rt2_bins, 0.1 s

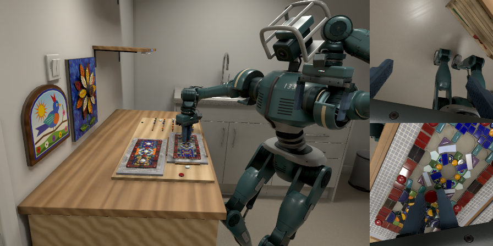R 377 -263 42, 0 0 -100, 97 23 0, 18. L 329 292 307, 0 0 -100, 0 -100 0, 110. Base. Camera 995 629 449, -54 -79 -29, -84 55 5

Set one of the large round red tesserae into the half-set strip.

0 128 128 127 128 128 128 255 128 128 128 128 128 128 0 128 128 128
